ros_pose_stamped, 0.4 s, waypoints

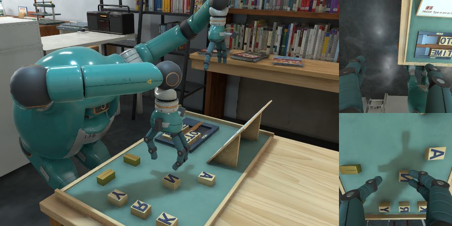R 566 -153 814, 0 -1 -100, 100 4 0, 58, tips 0 -38 145, 12 37 146, -12 37 147. L 464 340 974, 0 0 -100, 0 -100 0, 126, tips 0 75 145, 12 -74 147, -12 -74 147. Base. Camera 953 -725 1242, -51 77 -39, 83 56 1
right_pose: {position: {x: 0.5658, y: -0.1525, z: 0.8142}, orientation: {x: 0.693, y: 0.721, z: -0.003, w: 0.002}}
right_gripper: {position: 0.0578}
right_thumb: {thumb_x: 0.0000, thumb_y: -0.0381, thumb_z: 0.1451}
right_index: {index_x: 0.0115, index_y: 0.0368, index_z: 0.1464}
right_middle: {middle_x: -0.0115, middle_y: 0.0367, middle_z: 0.1467}
left_pose: {position: {x: 0.4642, y: 0.3403, z: 0.9738}, orientation: {x: 1.000, y: 0.000, z: 0.000, w: 0.001}}
left_gripper: {position: 0.1261}
left_thumb: {thumb_x: 0.0000, thumb_y: 0.0751, thumb_z: 0.1454}
left_index: {index_x: 0.0115, index_y: -0.0741, index_z: 0.1465}
left_middle: {middle_x: -0.0115, middle_y: -0.0741, middle_z: 0.1465}
base: {forward: 0.0000, left: 0.0000, turn_left: 0.000}

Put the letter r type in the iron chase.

right_pose: {position: {x: 0.5880, y: -0.2579, z: 0.8042}, orientation: {x: 0.708, y: 0.707, z: 0.003, w: 0.005}}
right_gripper: {position: 0.0584}
right_thumb: {thumb_x: 0.0000, thumb_y: -0.0383, thumb_z: 0.1451}
right_index: {index_x: 0.0115, index_y: 0.0362, index_z: 0.1464}
right_middle: {middle_x: -0.0115, middle_y: 0.0373, middle_z: 0.1467}
left_pose: {position: {x: 0.4645, y: 0.3401, z: 0.9734}, orientation: {x: 1.000, y: 0.000, z: 0.000, w: 0.000}}
base: {forward: -0.0001, left: 0.0000, turn_left: 0.000}
